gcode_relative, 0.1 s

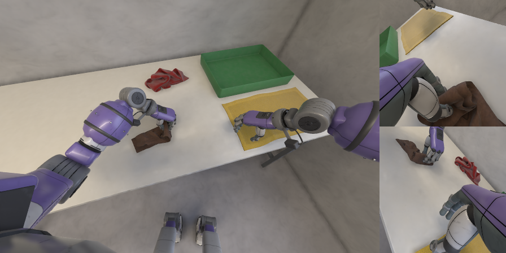R 398 -188 102, 0 0 -100, 57 82 0, 51, tips 15 14 124, 21 80 125, 4 80 125, -12 80 121. L 443 137 27, -1 7 -100, -26 96 7, 7, tips 16 -28 125, 21 -51 125, 6 -50 126, -13 -48 122. Base. Head 5 58. Camera 124 6 565, 53 5 -85, 9 -100 0

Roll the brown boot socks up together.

T1 G91 G1 X0.0 Y0.0 Z0.0 A0.0 B0.0 C0.0 S50.7
T2 G91 G1 X-0.9 Y1.3 Z6.3 A-2.6 B-0.6 C0.7 S0.0
